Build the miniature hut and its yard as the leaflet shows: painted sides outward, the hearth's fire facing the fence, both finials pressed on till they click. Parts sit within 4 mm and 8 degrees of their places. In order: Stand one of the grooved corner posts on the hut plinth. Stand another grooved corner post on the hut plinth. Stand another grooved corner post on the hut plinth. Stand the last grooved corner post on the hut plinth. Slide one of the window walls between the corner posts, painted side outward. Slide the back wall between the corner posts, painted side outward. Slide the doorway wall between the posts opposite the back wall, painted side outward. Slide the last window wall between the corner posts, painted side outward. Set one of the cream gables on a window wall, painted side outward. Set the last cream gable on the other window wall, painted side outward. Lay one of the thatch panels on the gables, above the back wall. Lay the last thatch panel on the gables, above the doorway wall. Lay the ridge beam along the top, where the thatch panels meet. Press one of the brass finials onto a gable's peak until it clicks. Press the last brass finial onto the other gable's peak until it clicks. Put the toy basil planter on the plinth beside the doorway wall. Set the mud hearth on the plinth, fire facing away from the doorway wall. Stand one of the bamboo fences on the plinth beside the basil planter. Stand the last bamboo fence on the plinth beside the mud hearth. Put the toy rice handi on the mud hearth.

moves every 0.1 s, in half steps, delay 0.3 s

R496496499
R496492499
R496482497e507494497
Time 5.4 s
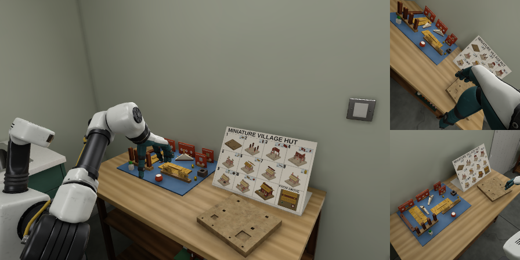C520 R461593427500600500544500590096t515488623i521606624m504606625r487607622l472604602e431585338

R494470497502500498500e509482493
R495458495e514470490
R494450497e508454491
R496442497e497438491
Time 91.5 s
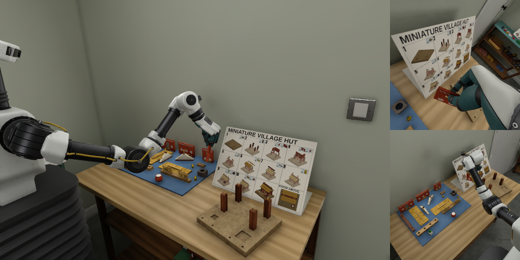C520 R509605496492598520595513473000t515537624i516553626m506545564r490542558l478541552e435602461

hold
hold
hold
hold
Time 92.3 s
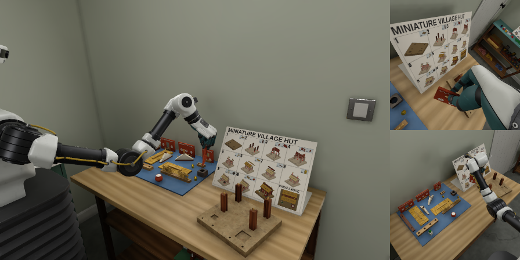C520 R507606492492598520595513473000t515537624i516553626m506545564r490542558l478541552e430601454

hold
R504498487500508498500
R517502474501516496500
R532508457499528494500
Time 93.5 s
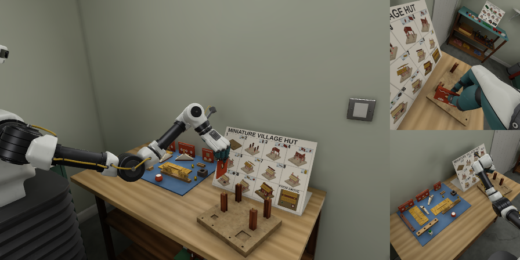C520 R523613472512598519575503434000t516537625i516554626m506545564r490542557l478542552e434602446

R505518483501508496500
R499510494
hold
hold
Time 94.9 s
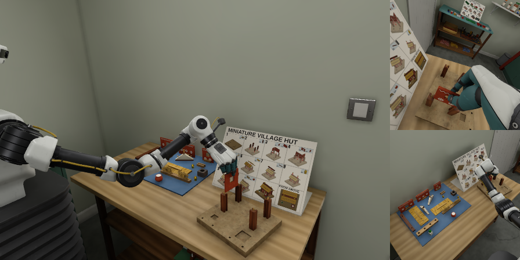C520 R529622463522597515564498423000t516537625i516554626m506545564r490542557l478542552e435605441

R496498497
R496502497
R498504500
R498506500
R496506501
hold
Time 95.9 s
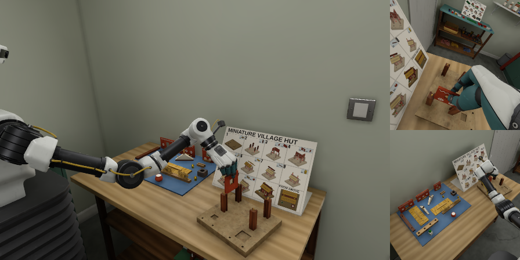C520 R529624463521597515564498423000t516537625i516554626m506545564r490542557l478542552e434606441

R496530499
R496544499
R498548500
R498550500
R496548499
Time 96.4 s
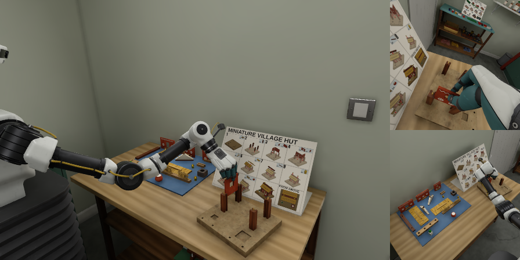C520 R529629463521597515564498423000t516537625i516554626m506545564r490542557l478542552e434607440

R496540499
R496532499
R496516499
hold
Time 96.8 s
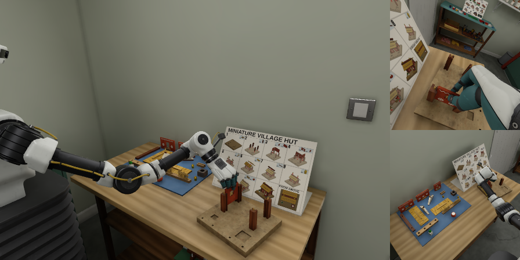C520 R530639463521597515564498423000t516537625i516554626m506545564r490542557l478542552e432610439

hold
Ri501494498
Rt500503499i500497499
Rt500499500i500501500
Rt500497500i500502500
Rt500495500i499504500
Rt500491500i499511499m500499503r500500502l500499502
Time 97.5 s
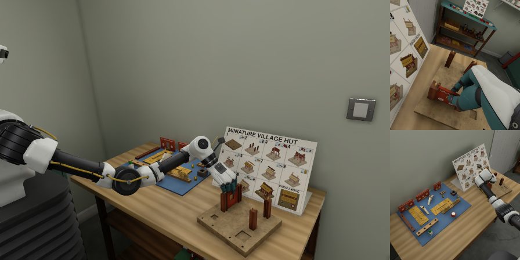C520 R529643463521597515564498423000t516537625i516554626m506545564r490542557l478542552e431612439

Rt500494500i499509499m500499505l500498503
Rt500498500i500506500m500500504r500498506l500499502
Ri500501500m500501504l501498503
Rm500501503r500500504l501499503
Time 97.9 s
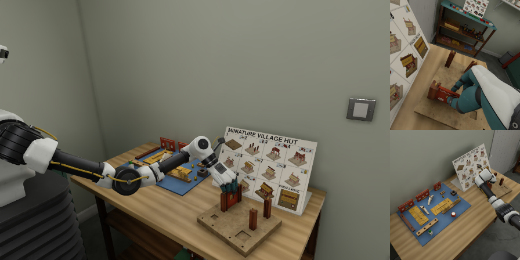C520 R529643463521597515564498423007t515530625i516561626m506544566r490542558l478541553e431612439

Rm500500502r500500502l501499503
Rm500500502r500500502
Rl500500502
Rm500500502r500500502
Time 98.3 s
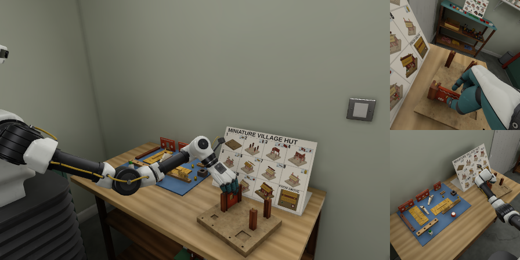C520 R529643463521597515564498423010t515530625i516564625m507545571r490541564l478539557e431612439

R498492500
R498476500
R496458497m500499501
R493442493496496501500
R489438482487490506500
R482438464473480514500
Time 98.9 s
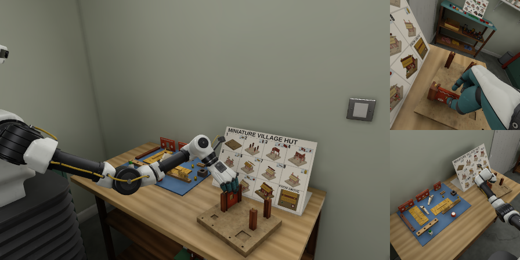C520 R530640463521597515564498423009t515530625i516564625m507544573r490541566l478539559e431611439

R474444449460472521500
R468456438451466526500
R465468433446462529500
R463478431444460529500
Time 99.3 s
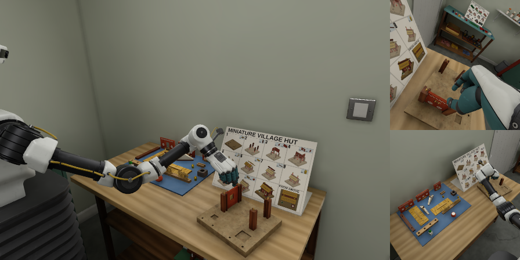C520 R527629458515599505571493430009t515530625i516564625m507543574r490541566l478539559e433609438

R464484437447462527500
R469490446453468522500
R475494457464474518500
R481498468473482514500
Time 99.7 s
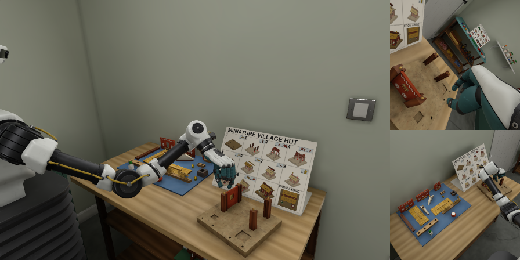C520 R520624443499595470589487455009t515530625i516564625m507543574r490541566l478539559e434610433

R487498480484488509500
R493498491
R496496497498498502500
R496496499
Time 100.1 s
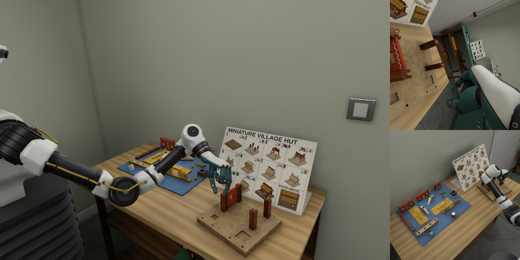C520 R516623434495586448596490473009t515530625i516564625m507543574r490541566l478539559e433614426

hold
hold
B500499503
B500498510
B500496520
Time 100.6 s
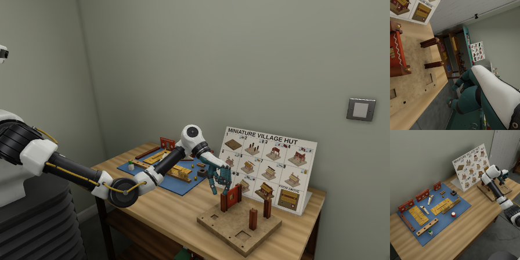C520 R515623434495584447596491475009t515530625i516564625m507543574r490541566l478539559e432615426

B500494530
B501492539
B501490547
B501488555
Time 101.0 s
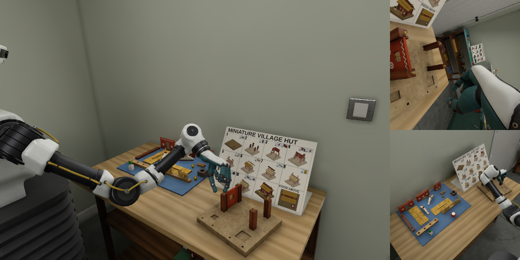C520 R516623439496584447597490478009t515530625i516564625m507543574r490541566l478539559e433615428

B501487562
B502486568
B502485572
B502484576
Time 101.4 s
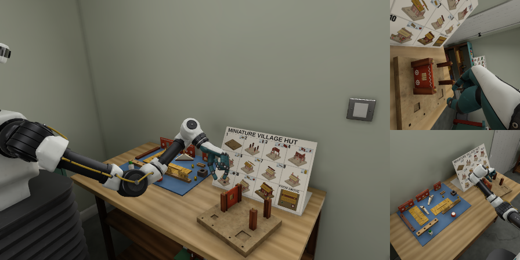C520 R518623462504584447599491492009t515530625i516564625m507543574r490541566l478539559e437615441

B502483580
B502483582
B502483583
B502483582
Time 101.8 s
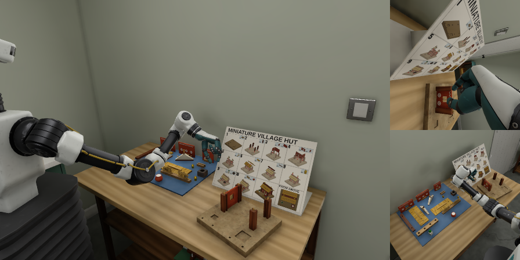C520 R514623500515584449599491513009t515530625i516564625m507543574r490541566l478539559e439615461

B502484579
B502484577
B502485573
B502486566
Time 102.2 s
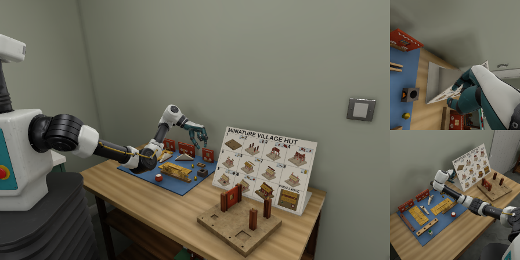C520 R499623540527584454593491537009t515530625i516564625m507543574r490541566l478539559e437615485

B501487560
B501489554
B501491546
B501492537
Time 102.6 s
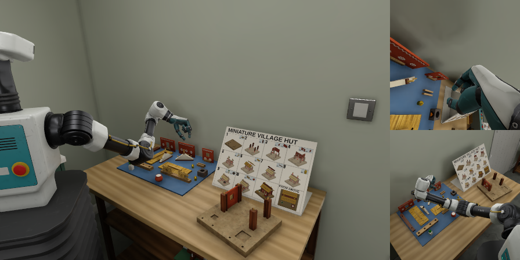C520 R479623572536584461582491556009t515530625i516564625m507543574r490541566l478539559e429615504

B500494529
B500496519
B500498509
hold
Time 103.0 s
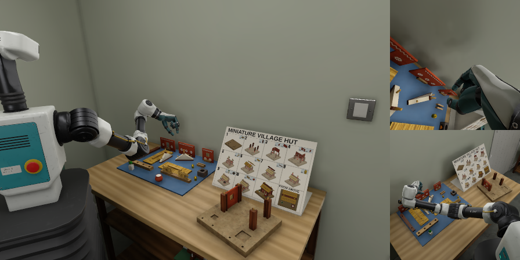C520 R461623590542584466574490567009t515530625i516564625m507543574r490541566l478539559e422615516

hold
hold
hold
R518500501494496497500
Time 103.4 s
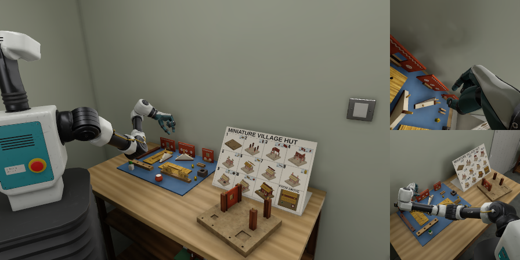C520 R457623594543584468571490570009t515530625i516564625m507543574r490541566l478539559e421615519

R537506507489492494500
R565522513479488490500
R580538518474484487500
R577552515476484488500
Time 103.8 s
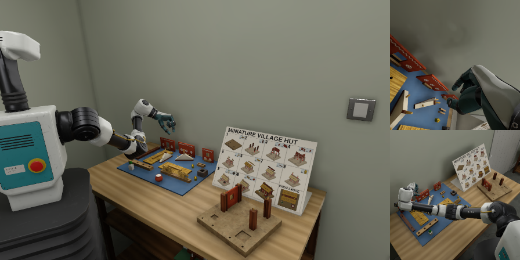C520 R458623594544584467570491570009t515530625i516564625m507543574r490541566l478539559e421615519

R561560511481486491500
R536552504489490492500
R516538501
R500520498
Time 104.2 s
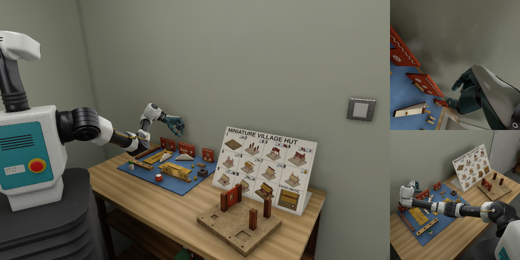C520 R472631597553574459563498578009t515530625i516564625m507543574r490541566l478539559e423611521

R498504498
hold
hold
R497514495
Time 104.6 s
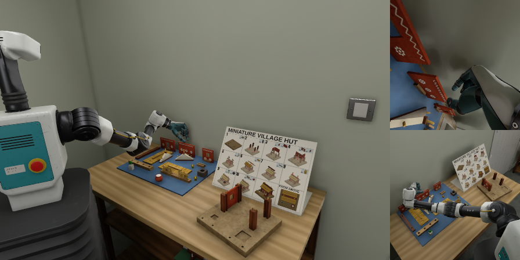C520 R478639598557570457560500580009t515530625i516564625m507543574r490541566l478539559e423611521

R497530495502500502500
R497540495
R498530498
R498518498
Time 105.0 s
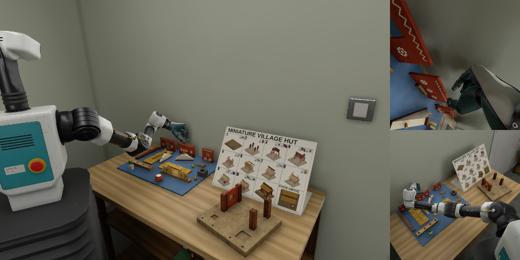C520 R477641598557571458560500580009t515530625i516564625m507543574r490541566l478539559e423612520

hold
R499496496
hold
hold
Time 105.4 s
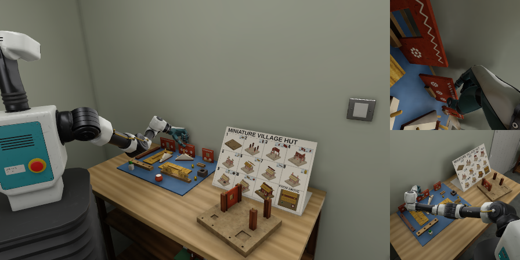C520 R477648599556571458560500580009t515530625i516564625m507543574r490541566l478539559e421613520

Rt499506500i500495500
hold
Ri500495500
Rt500506500i500495500
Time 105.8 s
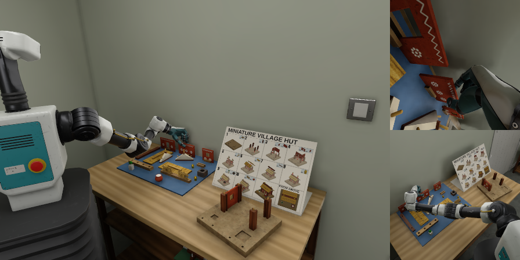C520 R477648598556571458560500580009t515530625i516564625m507543574r490541566l478539559e421613520

Rt500505500i500495500
Rt501505500i501495500
Rt500502499i500498499
Rt501506498i501494498m500500499r500500499l501500499
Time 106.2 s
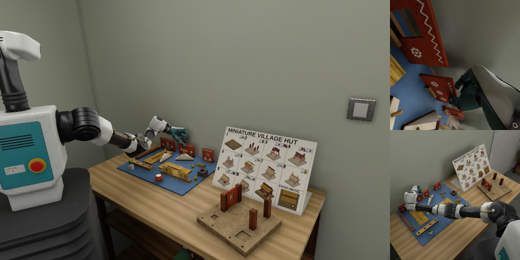C520 R477648598556571458560500580000t515537625i516557626m507543574r490541566l478539559e421613520

Rt501508497i501492497m500500497r500500497l501501497
Rt501509497
Rm500500497r500500497
Rm500500497r500500497l500500498
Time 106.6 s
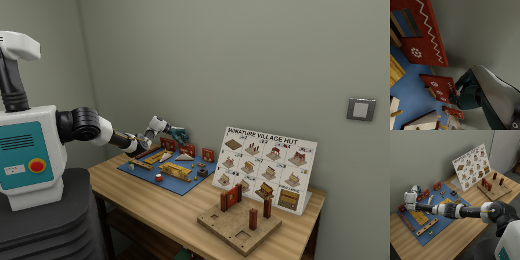C520 R477647598556571458560500580000t515539625i516556626m507543574r490541566l479539559e421613520

Rm500500497l500500498
Rm500500497r500500497l500501498
Rt500507498m500500497r500501497l501501498
R498492498
R498478498m500500497r500501498l500501498
R499460494
R503444482498500502500
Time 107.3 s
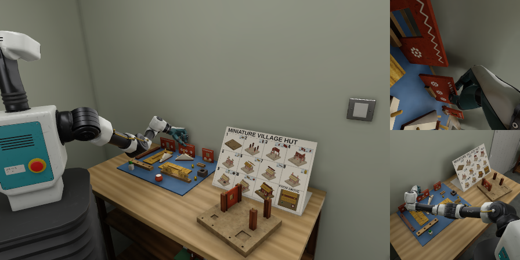C520 R477648598556571458560500580000t515539624i516556626m507544567r490541560l479541554e421613520

R510434467495498503500
R525428452488490512500
R540426444478480521500
R545436449472468530500
